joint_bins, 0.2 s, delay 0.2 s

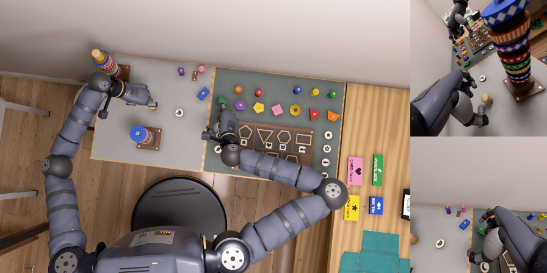R joints 93 69 -114 133 28 -60 127, 491 -220 157, 25 43 -87, 86 -51 0, 45, tips 15 6 121, 15 88 122, 7 44 74, -10 40 66, -21 39 59. L joints 63 17 -57 62 93 -85 -63, 566 36 113, -11 -2 -99, 20 98 -4, 27, tips 16 -18 107, 16 -76 107, 6 -44 74, -10 -40 65, -21 -39 59. Torso joints 728. Base. Camera 333 -174 1458, 7 -1 -100, -9 -100 0

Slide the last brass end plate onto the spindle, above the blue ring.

118 139 129 117 120 132 136 121 128 128 128 128 128 128 128 128 128 128 128 128 128 128 128 128 123 125 122 125 127 111 76 128 128 128 128 128 128 128 128 128 128 128 128 128 128 128 128 128 128 128
